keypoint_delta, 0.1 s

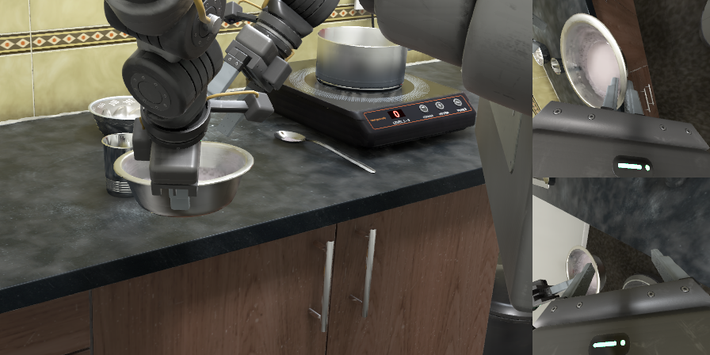R -50 359 1151, -55 77 -31, 24 51 83, 100. L -78 380 928, 0 83 55, 1 55 -83, 12. Camera 531, 2 36 93, 100 -5 0

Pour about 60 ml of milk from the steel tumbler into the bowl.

R492518529500497497468482512 L500500499500492512501505492
